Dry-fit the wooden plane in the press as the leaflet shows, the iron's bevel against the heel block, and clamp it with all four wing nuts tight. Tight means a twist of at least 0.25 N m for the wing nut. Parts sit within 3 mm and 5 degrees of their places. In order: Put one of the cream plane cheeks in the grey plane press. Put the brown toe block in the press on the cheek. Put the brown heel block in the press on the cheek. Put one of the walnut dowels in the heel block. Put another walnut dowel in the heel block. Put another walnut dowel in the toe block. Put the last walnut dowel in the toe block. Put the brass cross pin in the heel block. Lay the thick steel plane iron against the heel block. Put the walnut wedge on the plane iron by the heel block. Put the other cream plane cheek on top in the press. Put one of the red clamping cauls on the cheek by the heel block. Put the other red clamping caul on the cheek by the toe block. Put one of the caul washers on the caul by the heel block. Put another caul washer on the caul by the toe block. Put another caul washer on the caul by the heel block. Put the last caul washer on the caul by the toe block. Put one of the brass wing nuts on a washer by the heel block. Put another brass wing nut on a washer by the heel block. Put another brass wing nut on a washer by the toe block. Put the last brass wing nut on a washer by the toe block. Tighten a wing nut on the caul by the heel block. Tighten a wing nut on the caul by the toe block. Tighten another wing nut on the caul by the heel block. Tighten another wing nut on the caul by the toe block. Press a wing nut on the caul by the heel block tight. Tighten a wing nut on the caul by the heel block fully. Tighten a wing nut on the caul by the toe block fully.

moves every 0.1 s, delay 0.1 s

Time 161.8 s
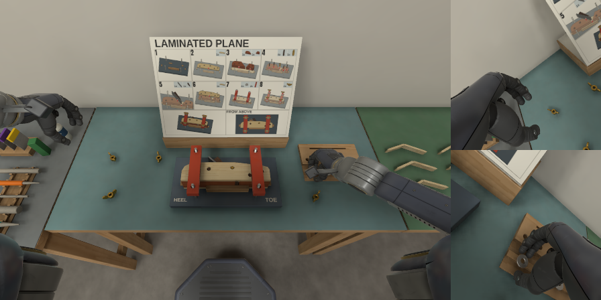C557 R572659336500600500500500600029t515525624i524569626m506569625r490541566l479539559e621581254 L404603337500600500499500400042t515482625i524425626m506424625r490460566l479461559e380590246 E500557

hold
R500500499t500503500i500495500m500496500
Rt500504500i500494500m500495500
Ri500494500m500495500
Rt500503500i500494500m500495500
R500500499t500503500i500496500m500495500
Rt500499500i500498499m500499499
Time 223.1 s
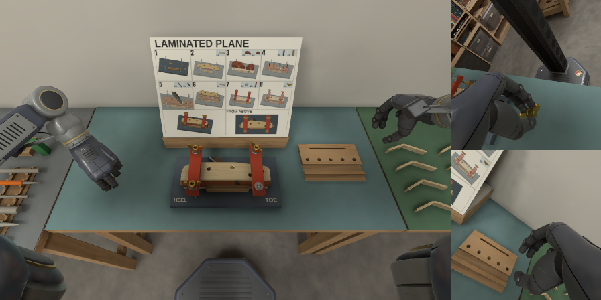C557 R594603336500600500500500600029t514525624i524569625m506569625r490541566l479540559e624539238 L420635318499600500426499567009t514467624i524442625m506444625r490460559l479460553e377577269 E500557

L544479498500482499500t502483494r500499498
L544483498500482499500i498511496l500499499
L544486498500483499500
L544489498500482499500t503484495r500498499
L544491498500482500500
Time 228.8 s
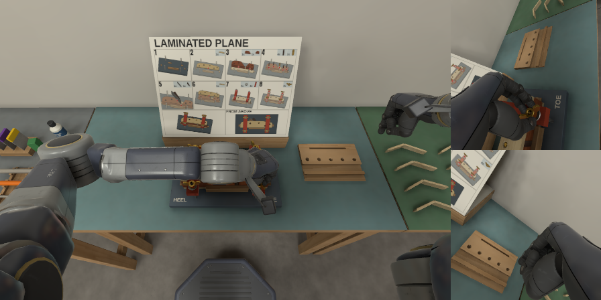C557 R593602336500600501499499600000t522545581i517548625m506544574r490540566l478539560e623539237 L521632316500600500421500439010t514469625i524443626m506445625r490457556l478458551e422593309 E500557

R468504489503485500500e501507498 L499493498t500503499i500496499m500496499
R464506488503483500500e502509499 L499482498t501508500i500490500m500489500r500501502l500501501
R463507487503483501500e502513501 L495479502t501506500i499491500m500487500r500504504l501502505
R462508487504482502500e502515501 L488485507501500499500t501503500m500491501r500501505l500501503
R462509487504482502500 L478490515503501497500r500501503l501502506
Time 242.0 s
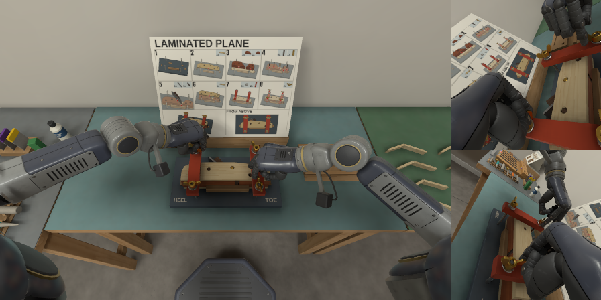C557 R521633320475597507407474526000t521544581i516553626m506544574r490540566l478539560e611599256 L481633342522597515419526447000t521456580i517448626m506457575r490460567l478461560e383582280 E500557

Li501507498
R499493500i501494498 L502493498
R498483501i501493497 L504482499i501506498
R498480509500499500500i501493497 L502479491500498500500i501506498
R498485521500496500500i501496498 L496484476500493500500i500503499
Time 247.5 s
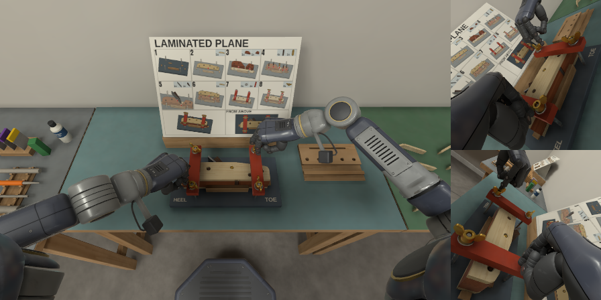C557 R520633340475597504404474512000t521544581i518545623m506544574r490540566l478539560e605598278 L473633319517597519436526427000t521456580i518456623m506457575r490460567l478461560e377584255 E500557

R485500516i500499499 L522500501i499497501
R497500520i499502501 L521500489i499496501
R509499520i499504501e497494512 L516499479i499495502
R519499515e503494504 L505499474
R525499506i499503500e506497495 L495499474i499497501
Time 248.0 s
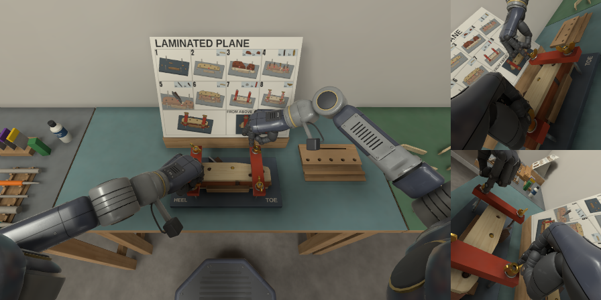C557 R519633348474597503404474512000t521544580i517546624m506544574r490540566l478539560e602597284 L481633315517597520436526427000t521456580i517449626m506457575r490460567l478461560e382593256 E500557

R524500495e508501487 L486500481
R520500485e509503482 L480500491
R509500478e507504481 L479500503i500504499
R497500477e504504484 L482500514i501506498
R485500481e500504493 L490501522500500501500i501506498
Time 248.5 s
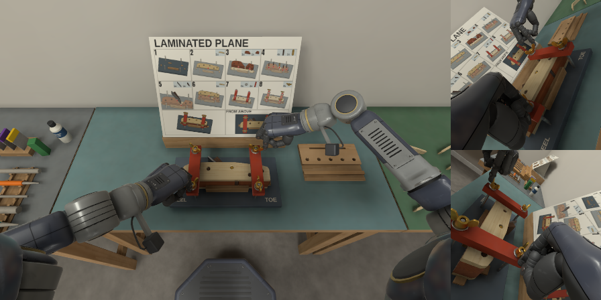C557 R527633343474597504404474512000t521544580i518546624m506544574r490540566l478539560e605597277 L472633310518596519436526428000t521456580i516446626m506457575r490460567l478461560e376584246 E500557

R477500488e497503502 L499501526i500504498
R475500499i499504501e494501512 L510500521i500502499
R478500509i499507502 L518500513
R489500516 L521500501i499498501
R499499520i498508502 L520500489
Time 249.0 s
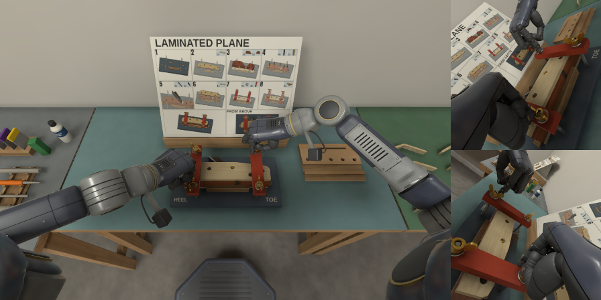C557 R517633342475597503404475512000t521543580i518545623m506544574r490540566l478539560e604598280 L476633320517597519436525427000t521456580i519459621m506457575r490460567l478461560e378584259 E500557

R509498518i499506502 L516499481i499498502
R514498512i499506502 L509497480i499499501
R514498507i499505501 L503498483
R513499504i499501500 L500499486
R511499502 L498499489i500505499
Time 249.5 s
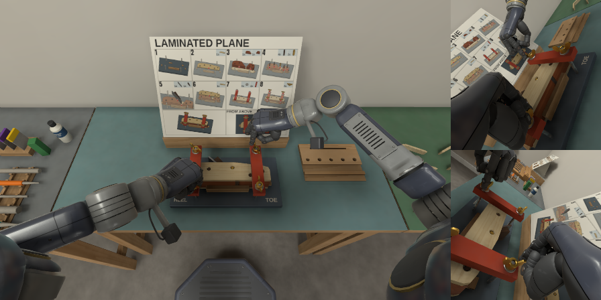C557 R521633348474597503404474512000t521544581i516554626m506544574r490540566l478539560e602597284 L480633313517597520436526427000t521456580i516446626m506457575r490460567l478461560e381591255 E500557

R510499501 L498499491
R509499500 Li501507498
Ri500497499 Li501508498
Ri501493498 Li501509497
Ri501491498 Li502511497
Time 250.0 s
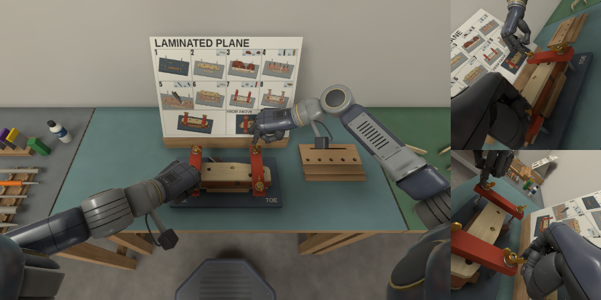C557 R523633348474597503404474512000t521544581i516556627m506544574r490540566l478539560e603597282 L479632311517597520436526427000t521456580i516444627m506457575r490460567l478461560e380590252 E500557

Ri501490497 Li502512496
Ri502489497 Li502514496e504507490
Ri502488496 Li502515495e510518478
Ri502486496 Li502515495e514522474
Ri502485495 L500500496i503516495e517522474
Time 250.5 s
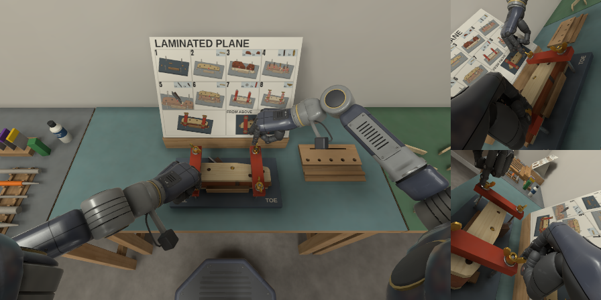C557 R523633348474597503404474512000t521544581i516555627m506544574r490540566l478539560e603597282 L479633311517597520436526427000t521456580i516445627m506457575r490460567l478461560e383594247 E500557

Li503516494e520522473
Ri503485495 Li503517494e522521474
Ri503484494 Li503518494e524520476
Ri503484494 L500499496500501500500i503518493e520516482
R506499499500505500500i502486495e505499495 L499500495500506500500i502519492e498498499
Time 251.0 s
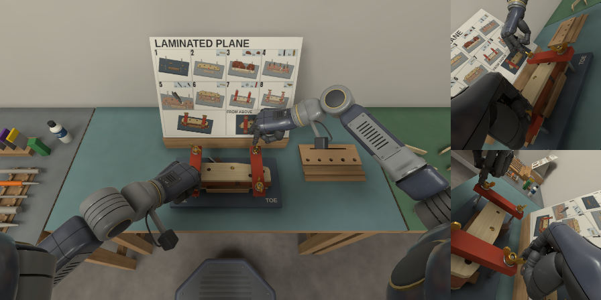C557 R523633348474597503404474512000t521544581i517553626m506544574r490540566l478539560e603597282 L479633311517596520436526427000t521456580i519449626m506457575r490460567l478461560e394606233 E500557

R509499498500511500500i502484494e508500487 L497500494500512501500i499516493e473476519
R510499496500513499500i502483493 L494500496500515501500i500513493e461461532
R510500496500514499500i501483494 L495500498500516500500i501509495e463456536
R510500495500514500500i501480492 L497499499500516500500i499498501e470456535
R511500493500513500500i500482493 L498498498500516500500i499494503
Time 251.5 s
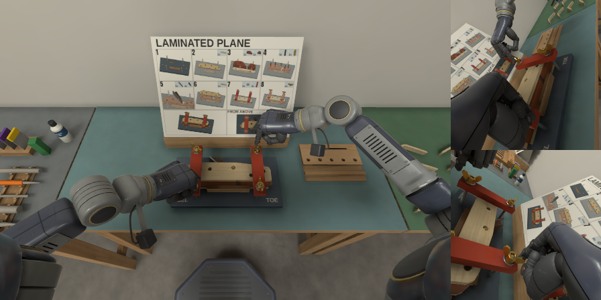C557 R525633348475597508409474532000t521544581i518554627m506544574r490540566l478539560e607598276 L477633309521597515421526445000t521457581i519464619m506457575r490460567l478461560e383593242 E500557

R512500492500514500500i502481493 L498499498500516500500i499493503
R511500491500513499500i502480492 L497499499501515500500i499494502
R510500493500509499500i504479492 L496499500501515500500
Ri502476491 L497499500500515500500i499495502
Ri505475491 L500498499500510499500i500498501
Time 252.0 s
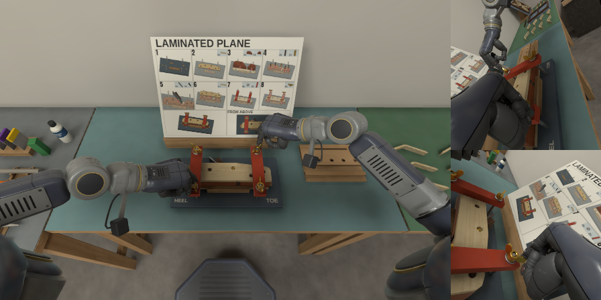C557 R527633346478597513417474550000t521544581i516557627m506544574r490540566l478539560e608600267 L474633309524597508408525471000t521456580i518455624m506457575r490460567l478461560e374569260 E500557

L502498497500504499500
R508500496 Li500499500
Ri505474490
Ri506474490
Ri506474489 L503499498
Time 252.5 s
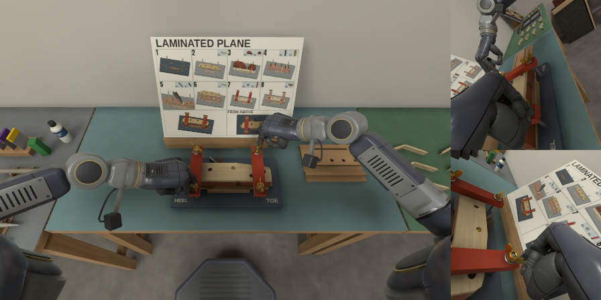C557 R527633346478597514417474550000t521544581i516555626m506544574r490540566l478539560e609600267 L474633309526596506406526477000t521456580i518454624m506457575r490460567l478461560e375570260 E500557

Ri506473489 L504499498i499498501
L505499497
Ri506475489 L505499497
Ri506474489
R508500495
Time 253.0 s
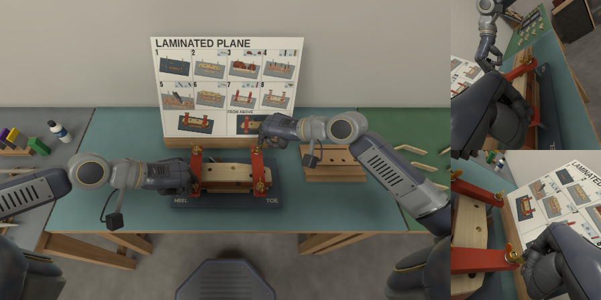C557 R527633346478597514417474550000t521544581i516554626m506544574r490540566l478539560e608600267 L475633309526596506406526477000t521456580i517452625m506457575r490460567l478461560e375570261 E500557

Ri507472488
Ri506473489 L503498498
L505490499e499491507
Ri506473488 L508478501
L516482505
Ri507473488 L524496510
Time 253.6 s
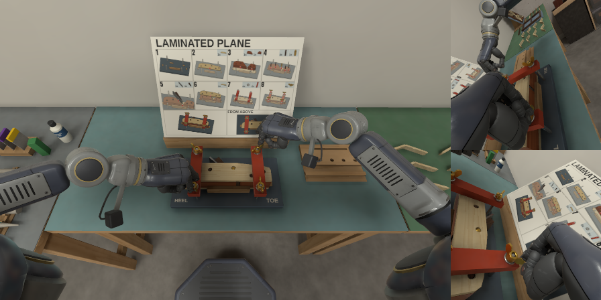C557 R527633346478597514417474550000t521544581i516552626m506544574r490540566l478539560e609600267 L477627310525596506406526476000t521456580i517452625m506457575r490460567l478461560e375565267 E500557

Ri507473487 L521509509
Ri507472487 L511517503
L501514494
L495505488
L493499488
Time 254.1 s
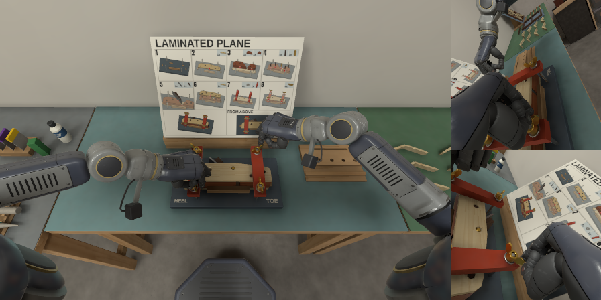C557 R527633346478596514417474550000t521544581i516552626m506544574r490540566l478539560e608600266 L482633312526596506406526476000t521456580i517452625m506457575r490460567l478461560e377569271 E500557

L494498491
L495499493e498499491
Ri507474487 L496500494i501504499
L496500494500501501500
Ri507474487 L495499494i501508498
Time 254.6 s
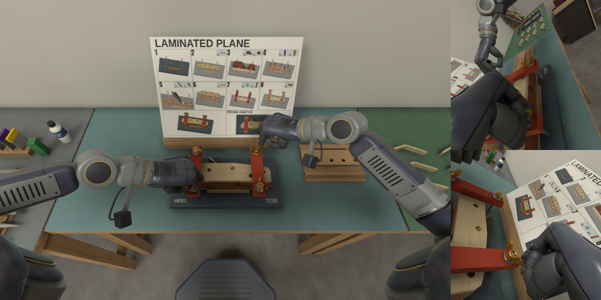C557 R527633346478597514417474550000t521544581i517549625m506544574r490540566l478539560e608600266 L478633310526596507407527476000t521456580i516443627m506457575r490460567l478461560e375568266 E500557

Li502511497
L498500495i502514496
Li503516496
Li503518495
Ri506477488 Li503520494
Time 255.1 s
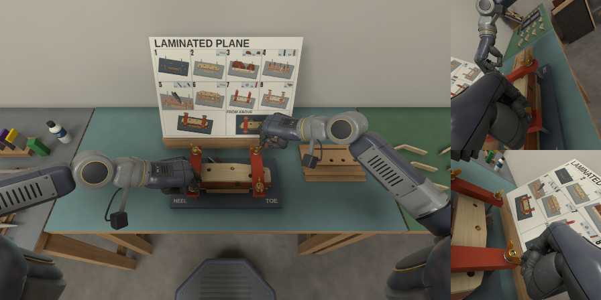C557 R527633346478596514417474550000t521544580i517547624m506544574r490540566l478539560e608600266 L477633309525596507406526477000t521456580i515439628m506457575r490460567l478461560e374569264 E500557

Li503521494
L498500495i503522493
L497500496i504523493
L496500496i504524492
Ri501497498 Li504524492
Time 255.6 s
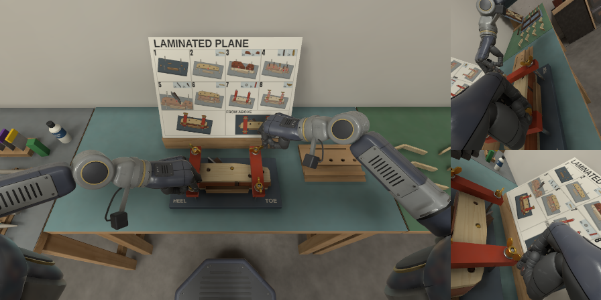C557 R527633345478597513417474550000t521542581i519537620m506544574r490540566l478539560e607600266 L476632310525596507406526477000t521456580i516442627m506457575r490460567l478461560e374569264 E500557

Ri499505503 L494501495
Ri499507504 Li501524490
Ri499508504 Li502526490
Ri499505502 Li503527489
R497489496 Li505526489
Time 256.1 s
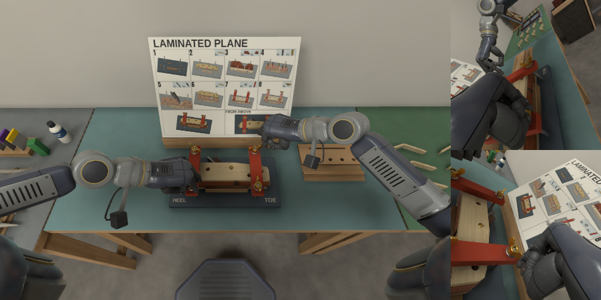C557 R527633346478597513417474550000t521543581i519542622m506544574r490540566l478539560e607600267 L476632310526596507406526477000t521456580i517445627m506457575r490460567l478461560e373569265 E500557

R495476492i499504501 L493502500i506527488
R490478479500499500500i499504501e507493495 L493501501i506527487
R484491462500498500500i500502501e505500483 L492501501i506527487
R481499453500498500500e502506475
R481500452500497500500
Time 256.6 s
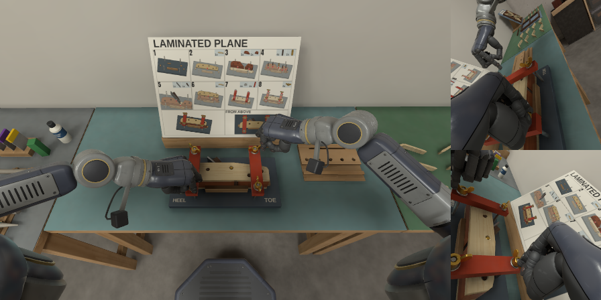C557 R524626337477597513417474549000t521543581i518545624m506544574r490540566l478539560e609598263 L476632310526596506406526477000t521456580i517449625m506457575r490460567l478461560e373570265 E500557

R483500459i499502501 Li506527487
R486500469500498499500
R491499481
R495499492
hold
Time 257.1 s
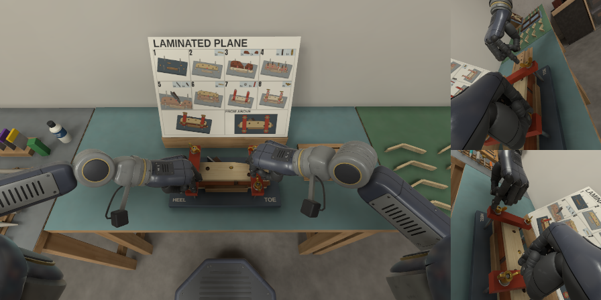C557 R517626318477597513415474546000t521544581i517548624m506544574r490540566l478539560e608601253 L476632311526596506406527477000t521456580i517450625m506457575r490460567l478461560e373570266 E500557

hold
hold
R497500499500500500500 Li506526487
R496500499
R494500498
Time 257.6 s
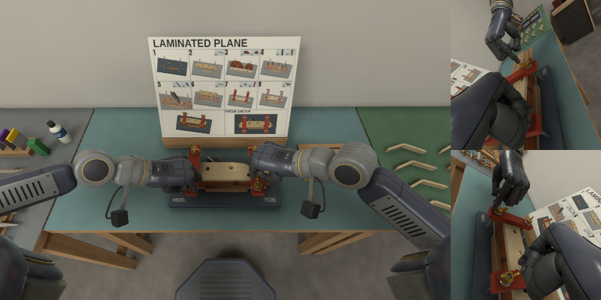C557 R517626318477597512415474545000t521544581i517548625m506544574r490540566l478539560e608601253 L476632311526596506406527477000t521456580i517451625m506457575r490460567l478461560e373570266 E500557

hold
Li506526486
Li506527486
Li507527486
L493501500i507528485
R497502499500501500500 L503500500
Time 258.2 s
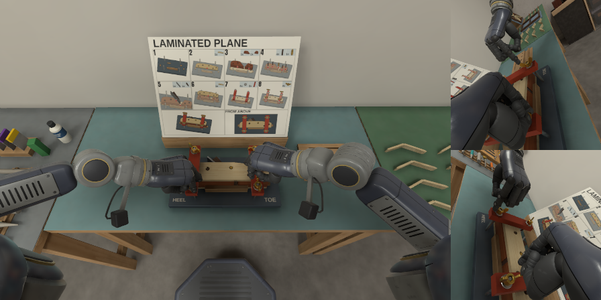C557 R516626318477597512415474545000t521544581i517548625m506544574r490540566l478539560e608602253 L477632311526596506406527477000t521456580i517451625m506457575r490460567l478461560e373570266 E500557

R497504499500503500500 L511496501
R498505499500503500500 L508483504i506524486e504484521
R500504498500503500500 L503474511i505517489e503484514
R501505498500503500500 L501483528i503509494e505498515
R500505499500503500500 L502495544i498491504e511514521
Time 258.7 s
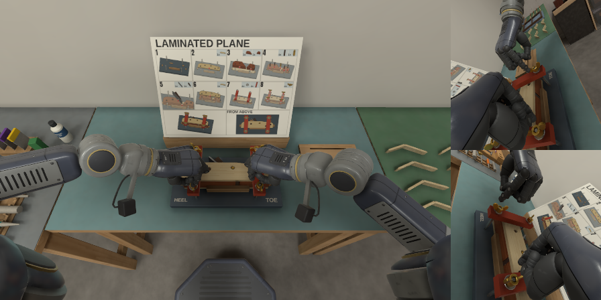C557 R517629318477597513417474550000t521544581i517548625m506544574r490540566l478539560e609603251 L481626315525597506406526477000t521458581i520468617m506457575r490460567l478461560e376564275 E500557

R501505500500503500500 L503501552i498491505e514517525
R501504500 L502502552i497487506e516514526
R500504499500502500500 L501503546i498492504e516513523
R500504498501503500500 L500507537e515514518
R499503497501502500500 L500514520i499497501e510514509
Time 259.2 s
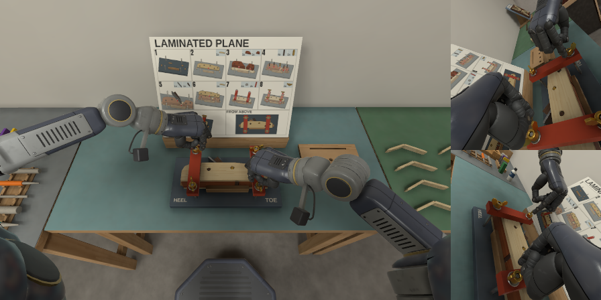C557 R517632318478597514420474554000t521544581i517548625m506544574r490540566l478539560e607604247 L482627342525597506406526477000t521456580i517454624m506457575r490460567l478461560e383571287 E500557

R501503499500502500500 L499518503e505513501
R507502502 L497512492e498507494
R512501504 L495504488
R512500502 L495500488i500501500
R509499499i500499500 L494499491
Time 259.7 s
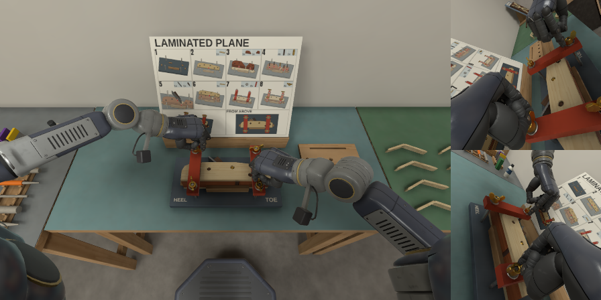C557 R520633319478596515421474555000t521544581i517549625m506544574r490540566l478539560e608604245 L481632342525597507406526477000t521456580i517450625m506457575r490460567l478461560e385576287 E500557

R510500499i500498499 L494500491i500502500
R511500499i501497499 L494500491
R513500499i501494498 L493500492
R514500499i501492498 L493501493i501509498
R513500498i501488496 L494501495i502511497
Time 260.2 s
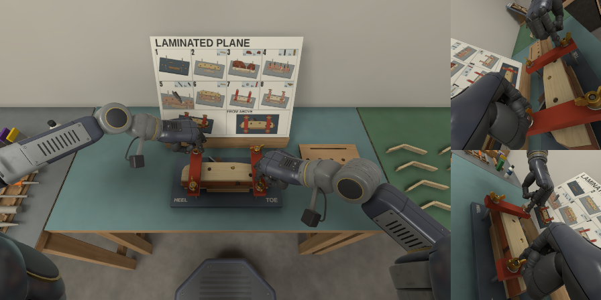C557 R523633317477596514421473555000t521544581i517558627m506544574r490540566l478539560e611600243 L478632340526596507406527477000t521456580i515440627m506457575r490460567l478461560e383576283 E500557

R512501498 L494501496i502515496
R511501499i501483495 Li503518495
Ri502481495 Li503521494
Ri502480494 L498500497i504523494
Ri503478493 Li504524493
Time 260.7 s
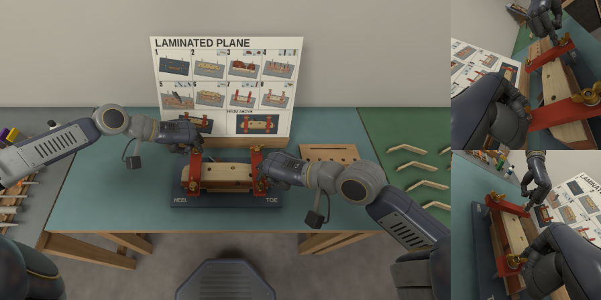C557 R524633317477596515421473555000t521544581i516560628m506544574r490540566l478539560e611599241 L477632339526596507406527477000t521456580i515438628m506457575r490460567l478461560e383577281 E500557

Ri503475492 Li504525492
R508500501i504473491 Li504524492
R508500503i504472490 L496500498i504524492
Ri505473490 Li503525491
R510500502i505474490 Li498524490
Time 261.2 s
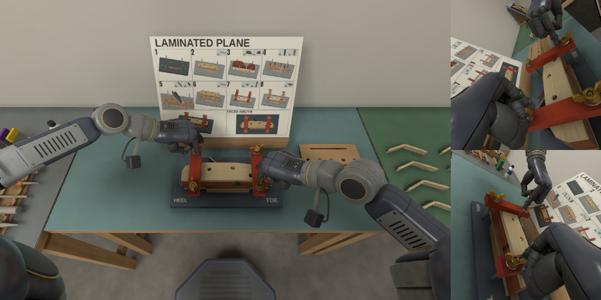C557 R524633317477596514421473555000t521544581i516556627m506544574r490540566l478539560e611599241 L477632339526596507406527477000t521456580i522445627m506457575r490460567l478461560e383577281 E500557

Ri505474489 L496501497i500524490
Ri505473489 Li503525489
Ri505475489 Li505526489
Ri505475489 Li506526488
Ri506474488 Li506527488
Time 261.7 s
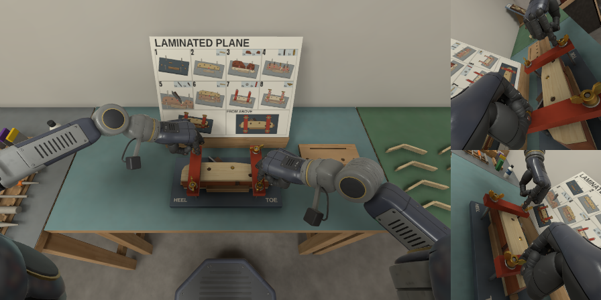C557 R524633318477596515421473555000t521544581i516553626m506544574r490540566l478539560e611600242 L477632339526596506406527477000t521456580i516447626m506457575r490460567l478461560e382577281 E500557

hold
Ri506474488 Li506527487
Ri507471486
R509500501i507470486 L496500499i506526487
R509500502i507470485 L506498498i506526487e502494507
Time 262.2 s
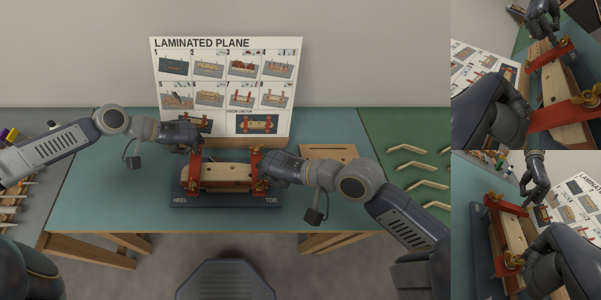C557 R524633318477596515421473555000t521544581i516553626m506544574r490540566l478539560e611600242 L477632339526596506406527477000t521456580i517450625m506457575r490460567l478461560e382577281 E500557

R509501502i507471486 L512493497500499501500e503489512
R511501501i507472486 L505479497500498501500e497481506
R513500500 L492466499500495502500
R514500499 L477466498499490503500i500498501
R514501498i506475487 L466473497499486504500i498490505e483466473
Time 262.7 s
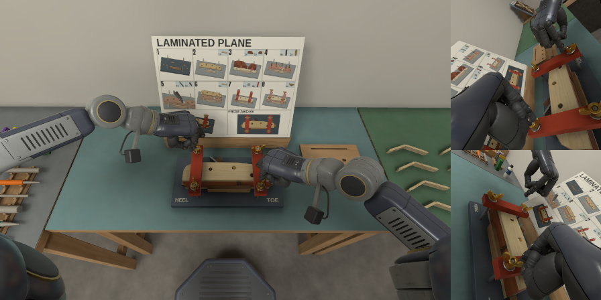C557 R525633319477596515421473555000t521544581i517549625m506544574r490540566l478539560e612599242 L475621339523597508408524469000t521457581i520465619m506457575r490460567l478461560e380565280 E500557

R514501497 L464479497498484505500i498488505e485464472
R514501496 L468483497497483505500i499496502
Ri507472486 L471485497497483505500i499498501
Ri507470485 L472486498497483505500
Ri507469484 L472488497497483505500e499467480
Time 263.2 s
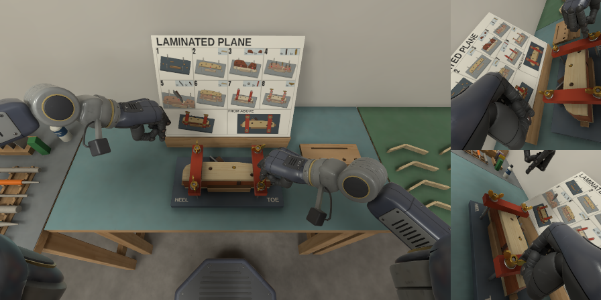C557 R526632318477596515421473555000t521544581i516552626m506544574r490540566l478539560e613599241 L456612338513599509419515443000t521456580i518455624m506457575r490460567l478461560e375549268 E500557

L472488497497483504500i500498501e501466480
L473488497497483504500e501476480
L474488497496483504500e499491480
Ri508469483 L474488498496483503500e498501481
L475489498496484503500e497506483
